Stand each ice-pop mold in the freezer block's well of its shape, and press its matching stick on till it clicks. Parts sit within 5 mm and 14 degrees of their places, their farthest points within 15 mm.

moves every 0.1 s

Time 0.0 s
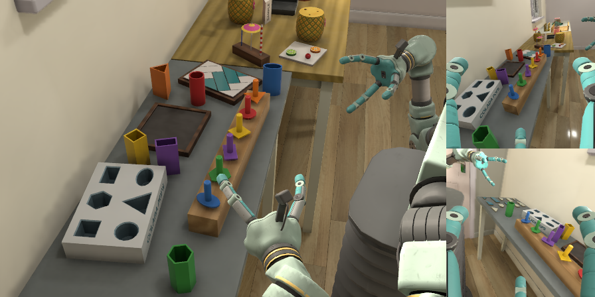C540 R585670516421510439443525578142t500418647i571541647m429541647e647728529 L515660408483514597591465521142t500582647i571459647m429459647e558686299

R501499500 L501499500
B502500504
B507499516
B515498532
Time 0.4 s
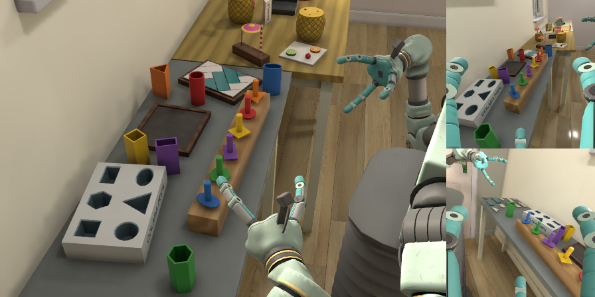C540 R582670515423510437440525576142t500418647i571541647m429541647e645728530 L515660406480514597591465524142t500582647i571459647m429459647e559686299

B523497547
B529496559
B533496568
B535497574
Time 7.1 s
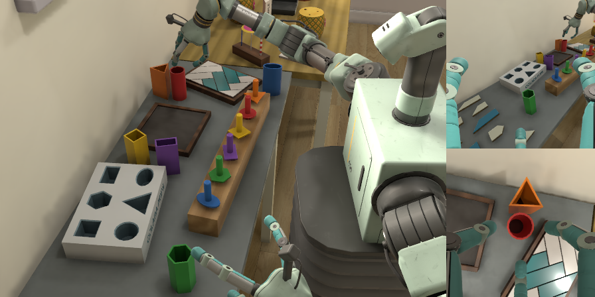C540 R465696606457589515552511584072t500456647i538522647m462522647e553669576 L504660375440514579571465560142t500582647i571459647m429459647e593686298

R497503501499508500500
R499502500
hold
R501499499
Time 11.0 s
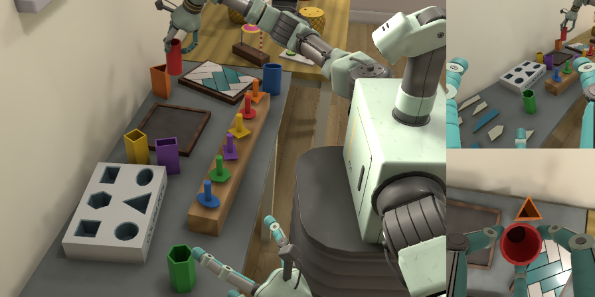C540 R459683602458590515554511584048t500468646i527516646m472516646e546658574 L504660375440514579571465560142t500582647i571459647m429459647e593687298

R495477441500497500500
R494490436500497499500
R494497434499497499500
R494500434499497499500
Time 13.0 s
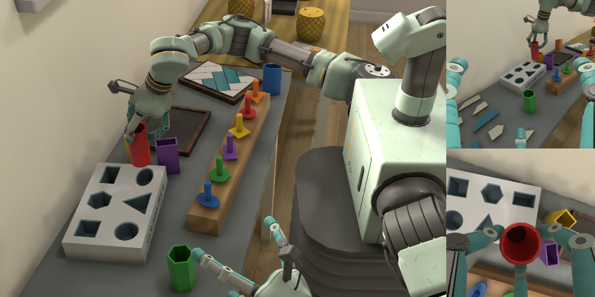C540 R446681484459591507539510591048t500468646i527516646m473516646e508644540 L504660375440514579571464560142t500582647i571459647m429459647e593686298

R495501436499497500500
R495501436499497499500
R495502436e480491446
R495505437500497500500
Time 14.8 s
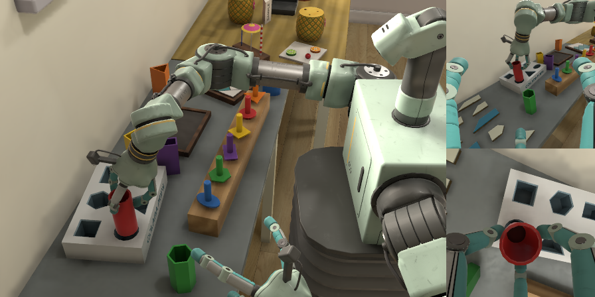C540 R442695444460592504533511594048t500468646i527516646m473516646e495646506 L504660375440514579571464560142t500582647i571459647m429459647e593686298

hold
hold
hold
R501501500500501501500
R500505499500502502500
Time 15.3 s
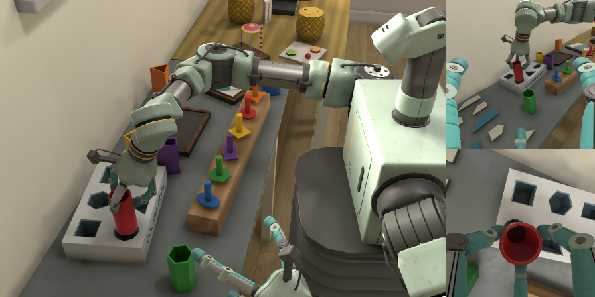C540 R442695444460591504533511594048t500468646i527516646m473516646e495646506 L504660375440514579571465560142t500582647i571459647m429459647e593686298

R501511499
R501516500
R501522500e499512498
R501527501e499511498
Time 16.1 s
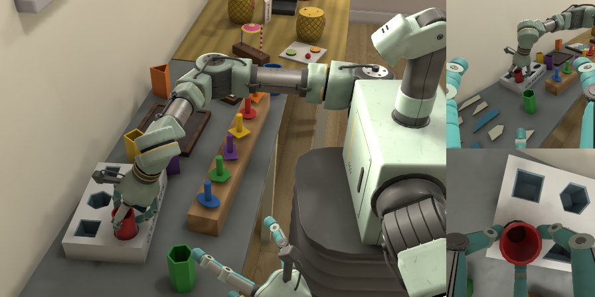C540 R442709444459591505535511593048t500468646i527516646m473516646e494653506 L504660375440514579571464560142t500582647i571459647m429459647e593687298

hold
Ri486489494m515489494
hold
Rt500510497i489492496m511492496
R501498501t500504499i496497499m504498499
R501497501t500499500i500501500m499501500
Rt500498500i501501500m498501500
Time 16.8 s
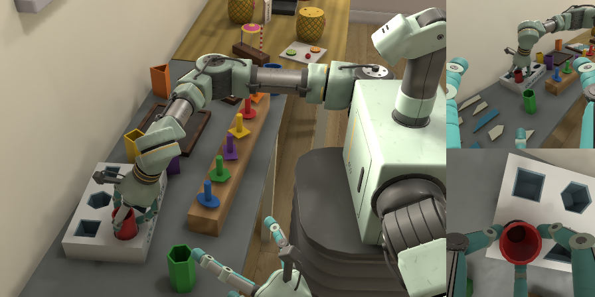C540 R442709444459591504535512593050t500466647i529516646m472516647e494653506 L504660375440514579571464560142t500582647i571459647m429459647e593687298

R501495501t500497500i502502500m497502500
R501490501t500496500i503502500m497502500
R501483501t500491500i509505500m491505500
R501472501499498500500
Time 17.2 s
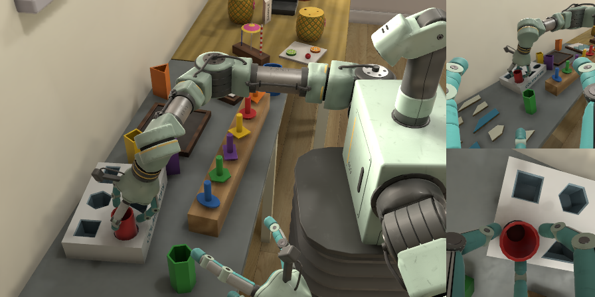C540 R442706444458591504535512593059t500461647i532519646m468519647e494652506 L504660375440514579571464560142t500582647i571459647m429459647e593687298

R503463500498495500500
R512463496496490500500
R523472490494485500500
R535485483493481500500
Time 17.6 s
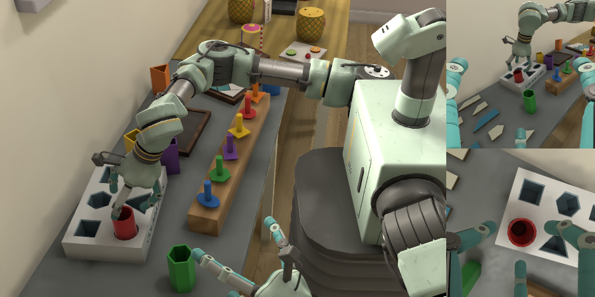C540 R444696442458591498527514595072t500456646i538522646m462522647e495646509 L504660375440514579571464560142t500582647i571459647m429459647e593687298

R542494478492480500500
R547499475492479499500
R547500474492480499500
R547500474492480499500e500520505
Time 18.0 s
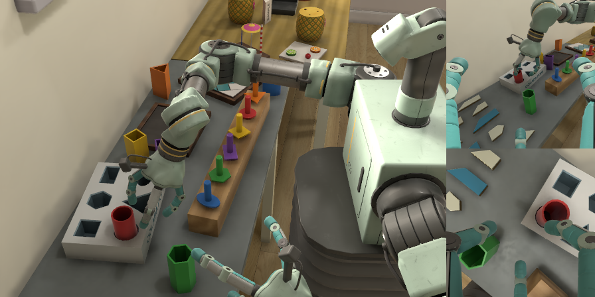C540 R460694433462590478501524597072t500456646i538522646m462522647e496649514 L504660375440514579571464560142t500582647i571459647m429459647e593687298

R546501474492480500500
R542502478492481500500
R535503482493483500500
R525505488494487499500
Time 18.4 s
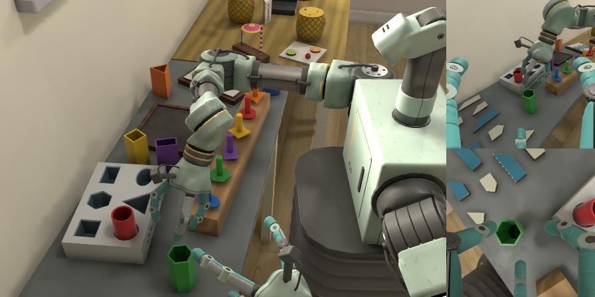C540 R475695424469587462479533592072t500456646i538522646m462522647e496655515 L504660375440514579571464560142t500582647i571459647m429459647e593686298

R516507492496491499500
hold
hold
hold
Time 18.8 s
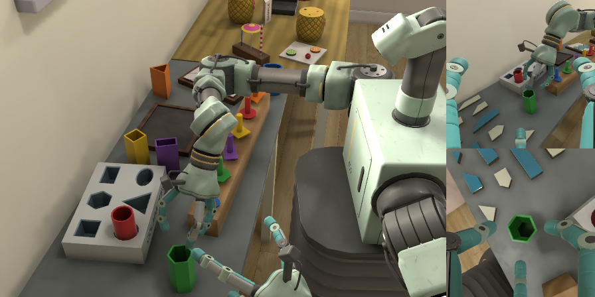C540 R479697421473586456472536589072t500456646i538522646m462522647e497659516 L504660375440514579571464560142t500582647i571459647m429459647e593686298

hold
R501504499
R500510498
R499518495
R498523494
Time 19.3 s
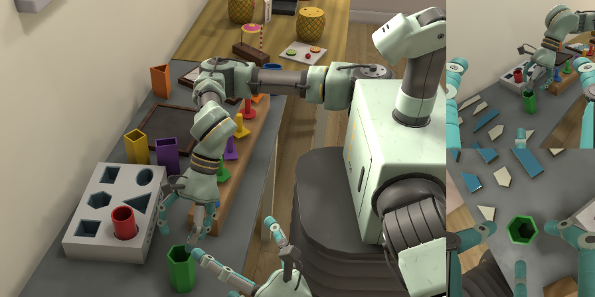C540 R478700420473586456472536589072t500456646i538522646m462522647e497661515 L504660375440514579571465560142t500582647i571459647m429459647e593686298

R497526493
R497526494
R497521495
R499516496
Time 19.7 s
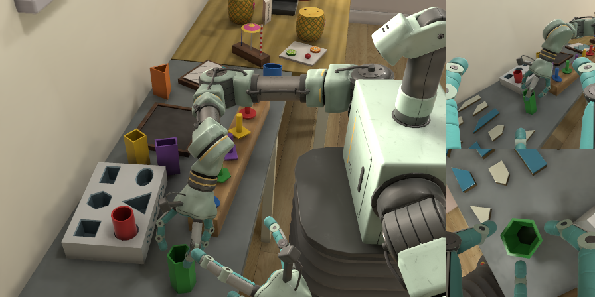C540 R477709418473586457472536589072t500456646i538522646m462522647e497667513 L504660375440514579571464560142t500582647i571459647m429459647e593686298

R499509498
hold
R501500501
hold
hold
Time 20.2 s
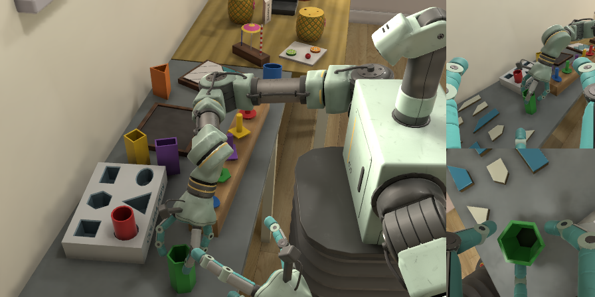C540 R476712417473586456472536589072t500456646i538522646m462522647e497669512 L504660375440514579571464560142t500582647i571459647m429459647e593686298

hold
R501499501500499500500t500504500i496498500m504498500
Rt500505500
Rt500505500i496498500m504498500
Rt500505500i496498500m504498500
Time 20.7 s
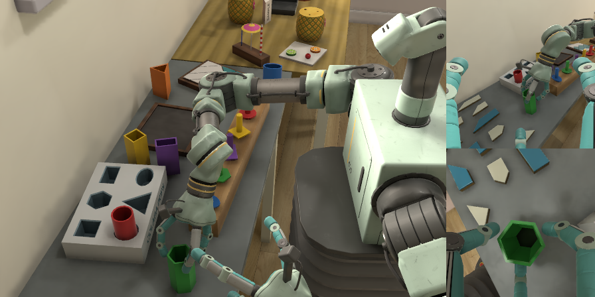C540 R476712417473586456471536589063t500461647i535520646m465520647e497669512 L504660375440514579571464560142t500582647i571459647m429459647e593686298

Rt500505500i496498500m504498500
Rt500505500i496498500m504498500
Rt500505500i496498500m504497500
Rt500505500i496498500m504497500
Rt500502500i496498500m504497500
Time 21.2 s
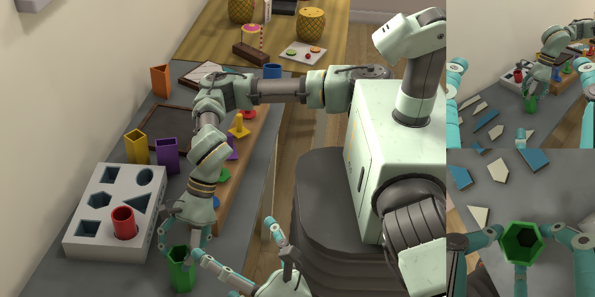C540 R476712417473586456471536589053t500467647i530518647m470517647e497669512 L504660375440514579571464560142t500582647i571459647m429459647e593686298

R501498501t500503499i496498499m504498499
R501493501t500508498i490494497m510494497
R501484501499502500500t500513496i484490494m516491494
R501469501500505500500t500513495i483490493m517490493
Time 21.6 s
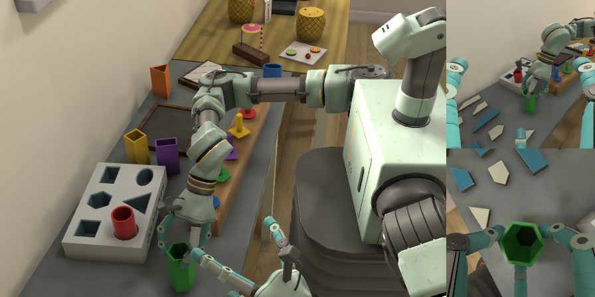C540 R476709417473586456472537589049t500469646i529517646m471516647e497668512 L504660375440514579571464560142t500582647i571459647m429459647e593686298

R501456501500507500500t500512496i484490494
R500444501501509500500m516491494
R497439504501511499500
R488441513501513499500
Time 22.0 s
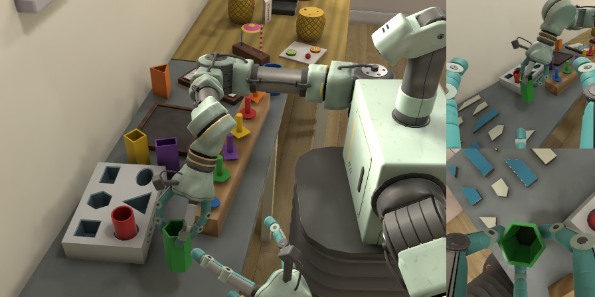C540 R475690418469586461483536592048t500469646i529517646m472516646e495655510 L504660375440514579571464560142t500582647i571459647m429459647e593686298

R478449523500514499500
R467463534500515499500e505478514
R460475540501514499500
R455487544501514499500
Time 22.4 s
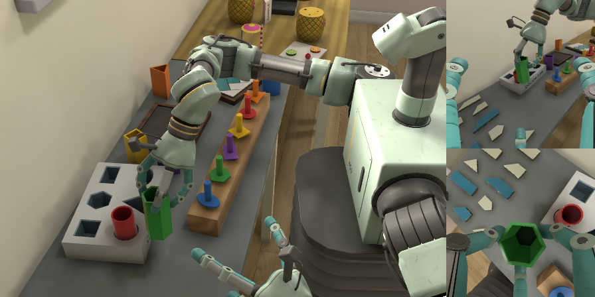C540 R463678429464587467500535594048t500469646i529517646m472516646e497645514 L504660375440514579571465560142t500582647i571459647m429459647e593686298

R454494545501513499500
R454498544501512499500
R454499544501511500500
R454499545501511500500
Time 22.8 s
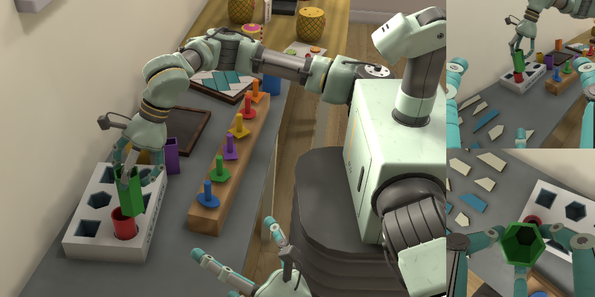C540 R446678444461588474514534593048t500469646i529517646m472516646e499644521 L504660375440514579571464560142t500582647i571459647m429459647e593686298

R454499545501512500500
R454501545501512499500
R455504544501512499500
R460513540501512500500m517492494
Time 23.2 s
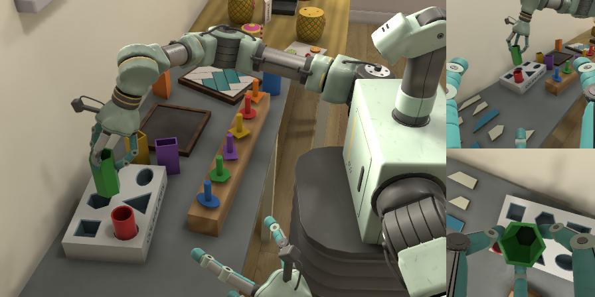C540 R432678458459589479526533591048t500469646i529517646m472516646e500643523 L504660375440514579571465560142t500582647i571459647m429459647e593686298

R466523534501513500500
R476533524501512500500
R485537515500511500500
R493533508500508500500
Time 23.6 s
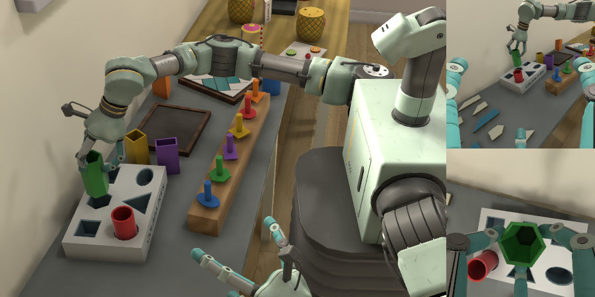C540 R421690468457589487541532586048t500469646i529517646m472517646e499648522 L504660375440514579571464560142t500582647i571459647m429459647e593687298

R499525504500505500500e497520496
R501512502
R502505500500501500500
hold
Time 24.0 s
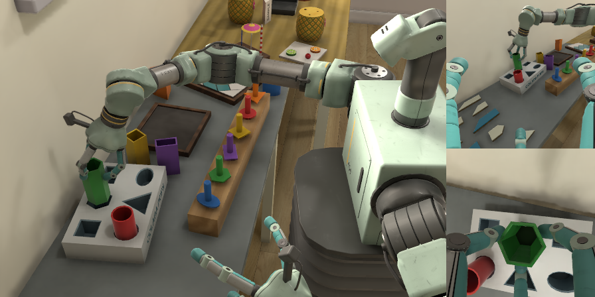C540 R420695469457589489543532584048t500469646i529517646m472517646e498654522 L504660375440514579571465560142t500582647i571459647m429459647e593687298

hold
hold
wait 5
R502501500500502501500i483491494
R503504500500503502500
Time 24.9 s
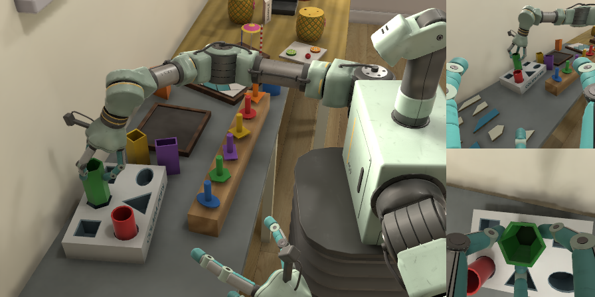C540 R420696469456589489544532584048t500469646i529517646m472517646e498654522 L504660375440514579571464560142t500582647i571459647m429459647e592687298

R503511501
R502516502
R501523502
R501526501
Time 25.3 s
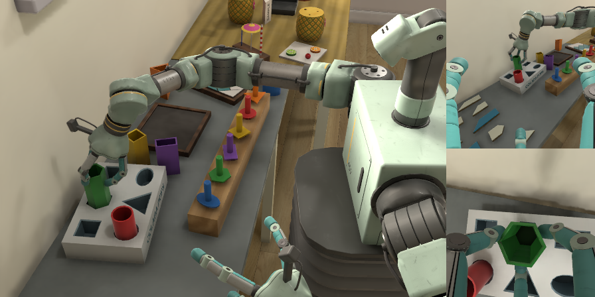C540 R421701468455589490545533583048t500469646i529517646m472517646e499657522 L504660375440514579571464560142t500582647i571459647m429459647e592687298

R501526501
R501521501
R501513501
hold
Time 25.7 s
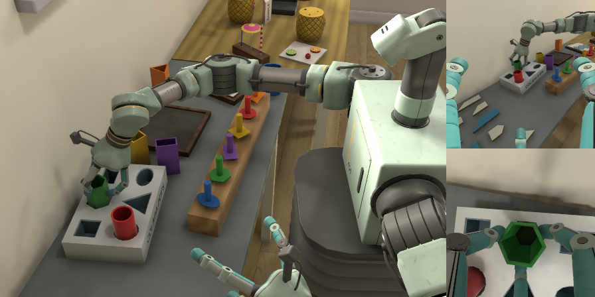C540 R420709468455589490545532583048t500469646i529517646m472517646e499662522 L504660375440514579571464560142t500582647i571459647m429459647e592687298

R502500501
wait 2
R501498501t500508498i487493496m512494496
Rt500503499i495498499m504498499
R501497501t500499500i501500500m499500500
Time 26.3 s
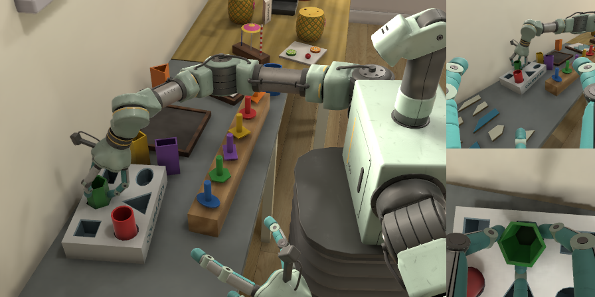C540 R420710468455589490545532583050t500469646i529517646m471517647e499662522 L504660375440514579571464560142t500582647i571459647m429459647e592687298

R501495501t500498500i502501500m498501500
R501489501t500497500i503501500m498502500
R502481501t500496500i503502500m497502500
R502467501501501501500t500492500i506504500m494503500
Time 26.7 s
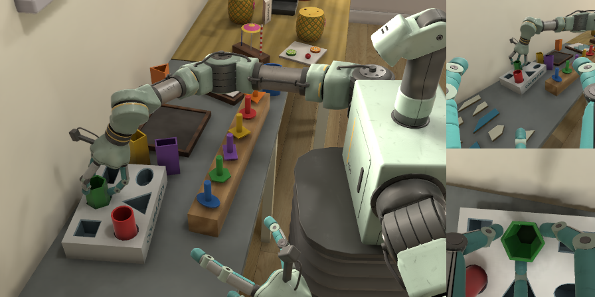C540 R421706468455589490545532583057t500465646i533519646m469519647e499661522 L504660375440514579571464560142t500582647i571459647m429459647e592687298

R504456504501503501500i504503500
R515458517501506500500t500495500m496502500
R529469533501509500500
R540484546501510500500
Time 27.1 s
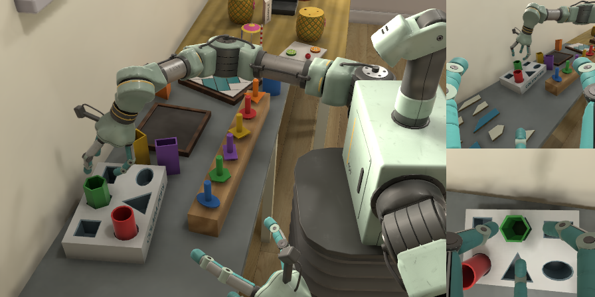C540 R426693475454588495551532580067t500459646i536521646m464521647e501652527 L504660374440514579571464560142t500582647i571459647m429459647e592687298

R544491551501510500500
R545495552501510499500
R544495552501510499500
R544496551501510499500
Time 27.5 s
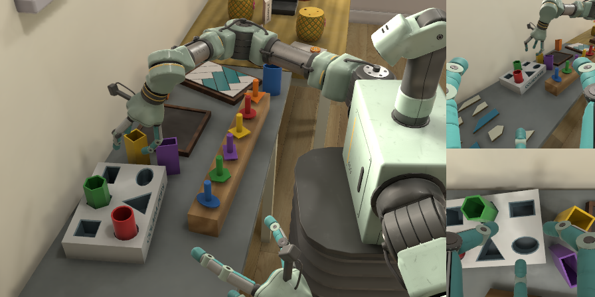C540 R442691494453589501561531573067t500459646i536521646m464521647e511649545 L504660375440514579571465560142t500582647i571459647m429459647e592687298

R545497551502510499500e535502542
R545496551502510499500e536501538
R545496551502510500500e540500538
R545497552501510500500
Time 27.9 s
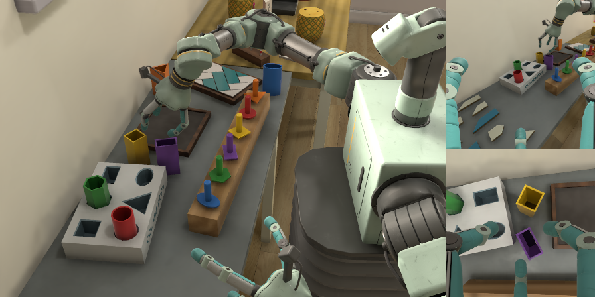C540 R457690512454588509569529566067t500459646i536521646m464521647e524649560 L504660375440514579571464560142t500582647i571459647m429459647e593687298

R544496551501510500500
R544495551501510499500
R544496551501510499500
R545496551502510499500
